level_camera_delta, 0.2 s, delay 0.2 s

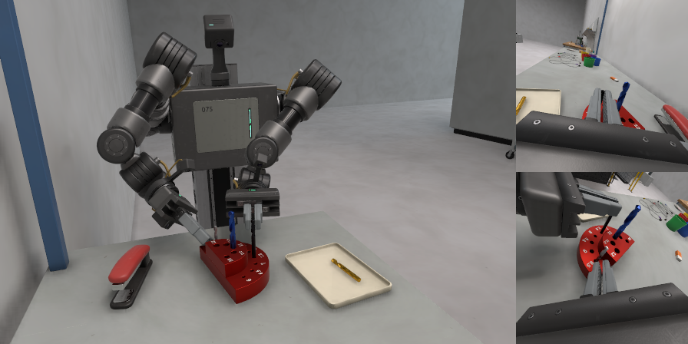R -119 333 649, 69 52 -51, -17 -57 -80, 5. L -20 284 613, 2 1 -100, -100 -1 -2, 6. Camera 1230, -1 29 96, 100 4 0

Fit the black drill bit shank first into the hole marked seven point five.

R500505499501500501503 L500505499500500500494
